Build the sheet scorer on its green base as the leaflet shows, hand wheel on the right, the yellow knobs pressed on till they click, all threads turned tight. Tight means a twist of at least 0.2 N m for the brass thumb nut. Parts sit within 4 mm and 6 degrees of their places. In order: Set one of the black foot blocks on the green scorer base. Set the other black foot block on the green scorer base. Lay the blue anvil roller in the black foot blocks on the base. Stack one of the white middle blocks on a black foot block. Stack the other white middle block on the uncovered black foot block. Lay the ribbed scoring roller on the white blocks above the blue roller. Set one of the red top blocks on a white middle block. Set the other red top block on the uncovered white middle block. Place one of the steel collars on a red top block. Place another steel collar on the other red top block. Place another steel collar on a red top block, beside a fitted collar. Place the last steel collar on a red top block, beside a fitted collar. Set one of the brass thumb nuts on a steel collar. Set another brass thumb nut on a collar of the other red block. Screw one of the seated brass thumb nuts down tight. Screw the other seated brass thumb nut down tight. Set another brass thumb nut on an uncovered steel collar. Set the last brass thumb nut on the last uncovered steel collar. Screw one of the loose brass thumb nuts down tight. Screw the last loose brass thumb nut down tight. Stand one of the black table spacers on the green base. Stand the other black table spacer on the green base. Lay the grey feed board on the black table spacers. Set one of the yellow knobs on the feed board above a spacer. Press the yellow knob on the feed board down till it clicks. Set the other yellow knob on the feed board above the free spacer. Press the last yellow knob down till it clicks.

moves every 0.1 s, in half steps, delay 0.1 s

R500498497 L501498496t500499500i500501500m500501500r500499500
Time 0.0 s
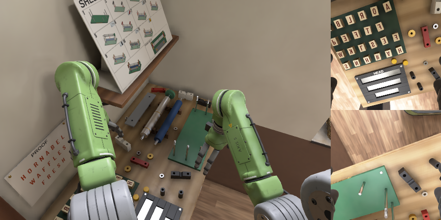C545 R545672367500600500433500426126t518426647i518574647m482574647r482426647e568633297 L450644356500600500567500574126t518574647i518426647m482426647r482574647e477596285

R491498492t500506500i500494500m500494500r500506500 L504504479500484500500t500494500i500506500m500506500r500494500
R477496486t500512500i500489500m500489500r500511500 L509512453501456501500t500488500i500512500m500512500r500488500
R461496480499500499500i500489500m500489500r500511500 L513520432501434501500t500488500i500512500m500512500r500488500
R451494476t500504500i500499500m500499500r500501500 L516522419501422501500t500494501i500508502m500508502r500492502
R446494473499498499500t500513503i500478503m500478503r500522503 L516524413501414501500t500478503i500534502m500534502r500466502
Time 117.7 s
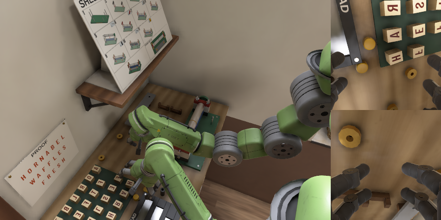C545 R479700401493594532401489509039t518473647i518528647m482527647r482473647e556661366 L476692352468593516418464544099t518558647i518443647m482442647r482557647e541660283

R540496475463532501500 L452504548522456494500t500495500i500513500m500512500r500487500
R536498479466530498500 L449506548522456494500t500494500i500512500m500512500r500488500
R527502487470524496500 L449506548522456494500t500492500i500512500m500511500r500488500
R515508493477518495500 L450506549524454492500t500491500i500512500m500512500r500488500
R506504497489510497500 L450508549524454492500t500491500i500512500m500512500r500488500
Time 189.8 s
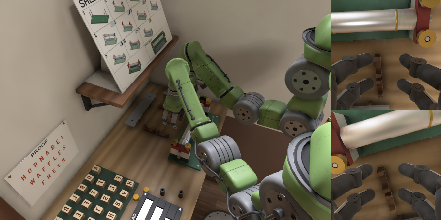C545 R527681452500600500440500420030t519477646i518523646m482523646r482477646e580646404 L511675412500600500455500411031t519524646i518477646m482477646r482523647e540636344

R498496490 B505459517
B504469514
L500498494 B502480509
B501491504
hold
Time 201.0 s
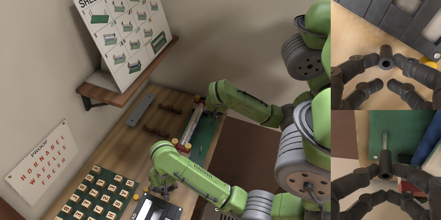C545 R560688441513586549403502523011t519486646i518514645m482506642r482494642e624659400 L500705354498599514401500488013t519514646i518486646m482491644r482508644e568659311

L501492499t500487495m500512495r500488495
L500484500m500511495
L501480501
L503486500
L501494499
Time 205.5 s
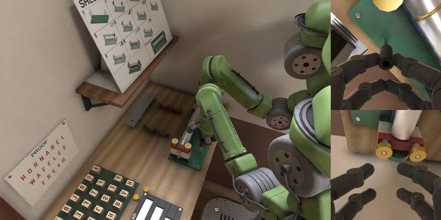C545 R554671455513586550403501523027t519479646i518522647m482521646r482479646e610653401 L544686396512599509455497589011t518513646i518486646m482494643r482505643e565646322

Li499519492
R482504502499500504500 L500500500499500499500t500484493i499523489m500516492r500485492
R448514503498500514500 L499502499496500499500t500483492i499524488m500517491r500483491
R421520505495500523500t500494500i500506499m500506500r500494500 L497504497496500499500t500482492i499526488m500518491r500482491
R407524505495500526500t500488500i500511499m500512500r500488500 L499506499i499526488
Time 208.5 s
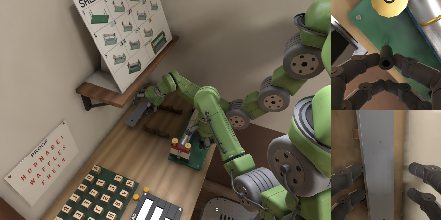C545 R474700459445580524427440532056t519464646i518536647m482536646r482464646e578668415 L544690396513599507455500589011t518513646i518487646m482494644r482504643e565647323

R497504500494500486500 L501526499i498525487
R496508502488500475500 L501550499i498525487
R492508503485500469500 L501554499i498525487
R492510503485500466500 L500546497500500500500t500486494i498519491m500514493r500487493
R493510502485500466500 L500528497t500495498i499507498m500505498r500495498
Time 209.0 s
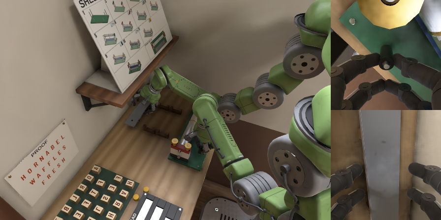C545 R473703460461591517417458536056t519464646i518536647m482536646r482464646e569663419 L544700396513599506455500589011t518513646i518487646m482494644r482504643e565651322

R494510500485500466500 Lt500501500i500499500m500499500r500501500
R496506502487500471500 Lt500501500i500499500r500501500
R496504502488500475500t500502500i500497500m500497500r500503500 Lt500502500i500499500m500498500r500502500
R497504500491500480500t500505500i500495500m500495500r500505500 L501500499t500502500i500498500m500498500r500502500
R497502500495500487500i500495500 Lt500505500i500494500m500493501r500508501
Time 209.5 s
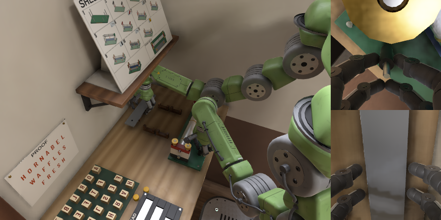C545 R472706461488599505409487539055t519465646i518535647m482535646r482464646e552650426 L544702396513599506455500589015t518516647i518485647m482492644r482507644e565653322

R500500497497500494500t500505500i500495500m500495500r500505500 Lt500506500i500493500m500490502r500511502
R501498499t500504500i500495500m500495500r500505500 Lt500504500i500495500m500490502r500512502
Rt500502500i500495499 Li500498500m500493501
R501498499501500501500t500509498i500485496m500486497r500514497 Lm500495501r500505501
R503496497503500506500t500517495i500475492m500476493r500524493
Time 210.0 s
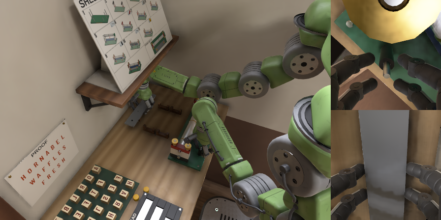C545 R472706461492600503409491540047t519468647i518531647m482532647r482468647e548646428 L544702396513599506455500589027t518522647i518478647m482481646r482519646e565653322

R503494497506500514500t500519494i500472491m500473491r500527491
R506492497510500524500i500474491 Lr500501500
R508490497516500532500
R510488496518500539500
R508488494516500538500i500474492
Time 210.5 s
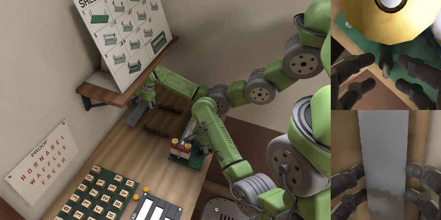C545 R472705461472595512413469538044t519470646i518530646m482530646r482470646e558656423 L544702396513599506455500589027t518522647i518478647m482479647r482521646e565653322

R504492496510500524500
R501496499
hold
hold
R524480487503502503500t500517495i500475492m500476492r500525492 L501468499
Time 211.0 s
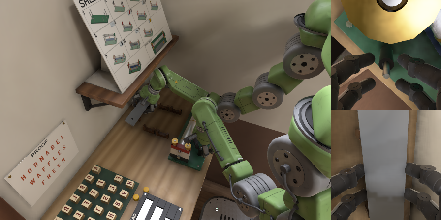C545 R472704460458589517418455535044t519470646i518530646m482530646r482469646e568663419 L544702396513599506455500589027t518522647i518478647m482479647r482521646e565653322

R547460473504502504500t500516496i500477493m500477493r500524493 L501434496501500501500
R563452463504502504500t500515496i500478494m500478494r500523493 L497414492507506510500
R568450460504502504500i500479494m500479494r500522493 L487408485513514515500t500503500i500497500m500497500r500503500
R568450457m500480494r500521494 L461420471516520515500t500504500i500496500m500496500r500504500
R564450453t500514496i500480494 L435440458514524514500
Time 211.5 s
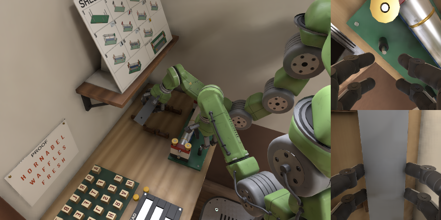C545 R487693453455587521421450535044t519469646i518530646m482530646r482469646e579668413 L541683394506599513462490592029t518523647i518477647m482478647r482522646e566647320

R560450452498500493500 L420470448512524511500e501504482
R558448451497500489500i500480495m500481495 L412496444506524508500
R560450449493500487500r500520494 L411514443500524503500
R562456449491498486500 L415526441494524500500
R568462449490498485500 L419534443493524499500
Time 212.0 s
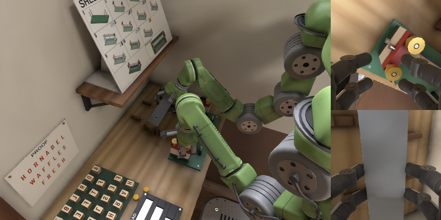C545 R504680440461590519417457536044t519469646i518530646m482530646r482469646e588668409 L518679379504598519485482597035t518525647i518475647m482475647r482525646e566645315

R571470449488498483500 L419538443493524496500
R575480450488498483500 L419540443490524493500
R578488453490500485500 L419542443487524490500
R578498456493500485500 L418542444486526486500
R580506457493500485500 L417540445485526483500
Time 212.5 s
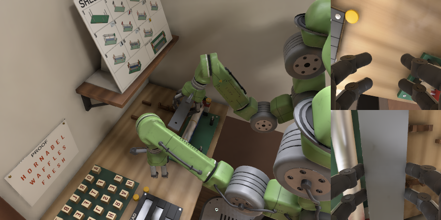C545 R525674427473596510412471538044t519469646i518530646m482530646r482469646e598662405 L497690363515599508507491599035t518525647i518475647m482475647r482525646e556641319

R578518459491500483500 L421536447485526481500
R577530463494500483500 L424530449485528475500
R570544467494500483500 L434522456485526472500
R559558473494500483500 L447514466487524473500
R541566481495500487500 L465512475487520479500
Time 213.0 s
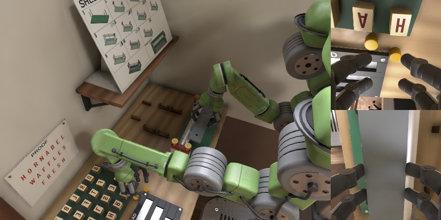C545 R545682418487599505409487539044t519469646i518530646m482530646r482469646e617657400 L478698349539592490530498595035t518526647i518475647m482475647r482525646e528631327

R525562488496500490500 L486510486490516485500
R514538494 L497504494493510493500
hold
hold
L503498497501500501500
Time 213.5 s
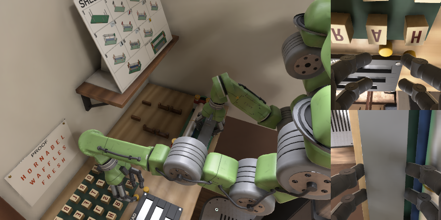C545 R550693416493600503408493539044t519469646i518530646m482530646r482469646e622662399 L474700346546586480539501592035t518526647i518475647m482475647r482525646e515627332

Re511456497 L501500499e501516499
hold
Re511458497
hold
hold
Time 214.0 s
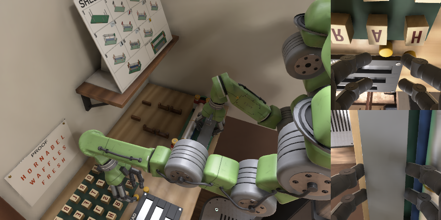C545 R550693416493600503408493539044t519469646i518530646m482530646r482469646e622662399 L474700346546587480539500592035t518526647i518475647m482475647r482525646e516629331

hold
L504498498
R503500500
L503498500
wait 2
R503502500 L507508496
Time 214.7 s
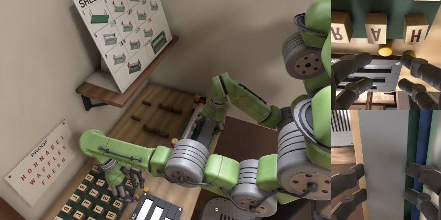C545 R550693416493600503408493539044t519469646i518530646m482530646r482469646e622662399 L475700346546587480539500592035t518526647i518475647m482475647r482525646e516629331

R503504500 L511520491
R503506500 L514524491
R501506499 L513522493
R500504500 L513522493
R500504500 L513518495t500497500i500503500m500503500r500498500
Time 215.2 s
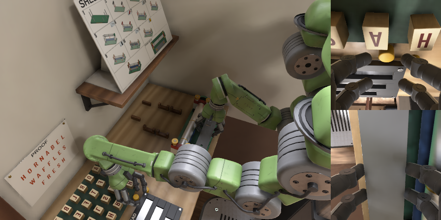C545 R550695416493600503408493539044t519469646i518530646m482530646r482469646e623663399 L477705344546587480539500592035t518526647i518475647m482475647r482525646e518632330

R503506500 L510512496t500491500i500509500m500509500r500492500
R503506500 L506506497t500488500i500512500m500512500r500488500
Re510486498 Lt500489500i500512500m500511500r500488500
R501500499 L503500500t500496499i500506498m500506498r500495499
Lt500493496i500513494m500510495r500491495
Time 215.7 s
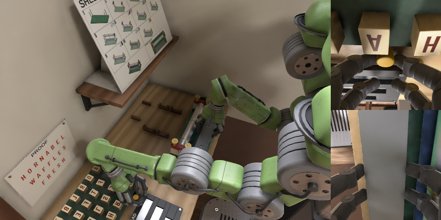C545 R550696416493600503408493539044t519469646i518530646m482530646r482469646e623664399 L478707344546587480539500592018t518516647i518482648m482486647r482514647e520635329

Lt500488494i500520491m500515492r500486493
L501500499t500489495i500516493m500511495r500489495
Lt500494497i500509497m500501500r500500501
L501496499t500495498i500506498m500497502r500504502
L501492499m500497501r500503501
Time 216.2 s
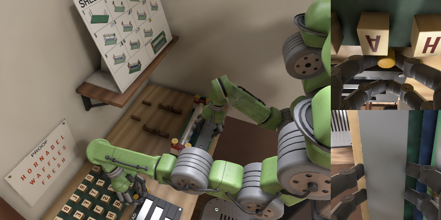C545 R550696416493600503408493539044t519469646i518530646m482530646r482469646e623664399 L479708344546587480539500592016t518516646i518484646m482494643r482507643e520635329

L501484499
L503478500
Ri500481495 L503484500
hold
L501498499
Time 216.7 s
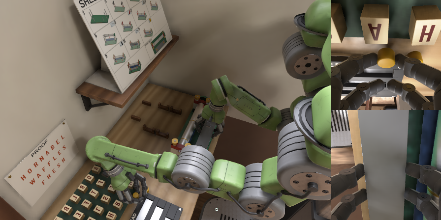C545 R550696416493600503408493539044t519469646i518530646m482530646r482469646e623664399 L479704344546587480539500592017t518516646i518484646m482491644r482510644e520633329

hold
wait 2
R501510499t500517495i500476493m500476493r500525492
R501522499t500514497i500481496m500481495r500520495
R501516501t500505499i500493499m500493499r500507499
R503506500t500499500i500501500m500501500r500499500
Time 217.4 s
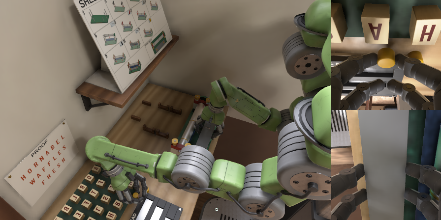C545 R550699416493600503408493539044t519470646i518530646m482530646r482469646e623665399 L479704344546587480539500592017t518516646i518484646m482491644r482510644e520633329

Rt500498500i500501500m500501500r500499500
R501500499t500498500i500502500m500502500r500498500
Rt500498500i500502500m500502500r500498500e507486498
hold
hold
